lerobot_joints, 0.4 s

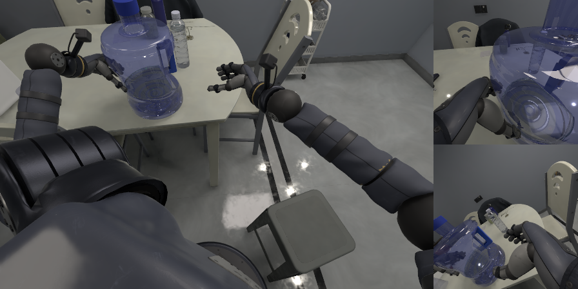R joints 69 -7 -85 75 -135 17 -78, 469 352 953, -36 88 -32, 93 38 1, 67, tips 15 6 125, 21 88 126, 4 88 125, -12 89 122, -28 90 109. L joints -29 40 67 106 61 -73 35, 330 651 888, 47 -29 -83, -53 -85 0, 94, tips 14 5 125, 16 -107 123, 3 -100 125, -12 -99 121, -28 -99 105. Torso joints 615. Camera 103 48 1315, 43 36 -82, 64 -77 0
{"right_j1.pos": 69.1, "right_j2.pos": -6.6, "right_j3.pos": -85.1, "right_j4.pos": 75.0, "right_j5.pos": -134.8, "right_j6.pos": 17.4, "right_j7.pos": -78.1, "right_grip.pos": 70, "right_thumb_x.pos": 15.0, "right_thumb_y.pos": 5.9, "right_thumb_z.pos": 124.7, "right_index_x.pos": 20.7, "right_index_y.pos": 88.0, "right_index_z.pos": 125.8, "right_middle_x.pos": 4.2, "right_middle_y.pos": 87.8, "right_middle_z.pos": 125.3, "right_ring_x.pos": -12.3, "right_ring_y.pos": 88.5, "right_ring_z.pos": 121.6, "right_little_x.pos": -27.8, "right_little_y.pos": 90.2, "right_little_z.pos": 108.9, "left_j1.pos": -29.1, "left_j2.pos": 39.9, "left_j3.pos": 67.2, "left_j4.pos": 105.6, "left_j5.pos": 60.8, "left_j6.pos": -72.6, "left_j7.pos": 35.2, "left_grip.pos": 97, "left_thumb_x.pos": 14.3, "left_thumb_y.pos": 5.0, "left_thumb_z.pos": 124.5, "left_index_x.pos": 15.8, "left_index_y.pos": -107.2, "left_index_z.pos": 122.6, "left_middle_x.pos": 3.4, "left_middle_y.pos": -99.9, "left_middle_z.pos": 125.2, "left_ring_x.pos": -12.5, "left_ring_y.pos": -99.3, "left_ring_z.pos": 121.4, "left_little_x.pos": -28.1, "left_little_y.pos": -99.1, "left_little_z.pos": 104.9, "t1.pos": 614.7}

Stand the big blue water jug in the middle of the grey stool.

{"right_j1.pos": 69.5, "right_j2.pos": -6.6, "right_j3.pos": -85.6, "right_j4.pos": 74.7, "right_j5.pos": -133.9, "right_j6.pos": 16.8, "right_j7.pos": -78.3, "right_grip.pos": 70, "right_thumb_x.pos": 15.2, "right_thumb_y.pos": 5.6, "right_thumb_z.pos": 124.7, "right_index_x.pos": 20.6, "right_index_y.pos": 88.2, "right_index_z.pos": 125.8, "right_middle_x.pos": 4.2, "right_middle_y.pos": 88.0, "right_middle_z.pos": 125.3, "right_ring_x.pos": -12.3, "right_ring_y.pos": 88.3, "right_ring_z.pos": 121.6, "right_little_x.pos": -27.7, "right_little_y.pos": 90.2, "right_little_z.pos": 109.3, "left_j1.pos": -29.0, "left_j2.pos": 40.7, "left_j3.pos": 66.6, "left_j4.pos": 104.9, "left_j5.pos": 62.8, "left_j6.pos": -73.1, "left_j7.pos": 33.5, "left_grip.pos": 70, "left_thumb_x.pos": 15.2, "left_thumb_y.pos": -4.9, "left_thumb_z.pos": 126.1, "left_index_x.pos": 20.7, "left_index_y.pos": -94.3, "left_index_z.pos": 126.5, "left_middle_x.pos": 3.9, "left_middle_y.pos": -96.4, "left_middle_z.pos": 125.7, "left_ring_x.pos": -12.4, "left_ring_y.pos": -99.5, "left_ring_z.pos": 121.4, "left_little_x.pos": -28.1, "left_little_y.pos": -99.1, "left_little_z.pos": 104.9, "t1.pos": 614.6}
